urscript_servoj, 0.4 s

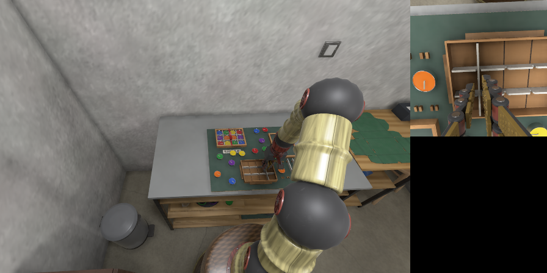R joints 40 19 39 98 6 21 -30, 435 -322 48, 8 -2 -100, 27 96 1, 12. Torso joints 236. Base. Camera 49 163 943, 60 -20 -77, -31 -95 0
servoj([0.6946, 0.3235, 0.6812, 1.7031, 0.1116, 0.3614, -0.5256])
rq_move(232)
set_torso([0.236])
set_base([0.000, 0.000, 0.0000])

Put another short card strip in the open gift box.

servoj([0.7699, 0.3449, 0.6334, 1.6493, 0.0755, 0.4685, -0.5648])
rq_move(224)
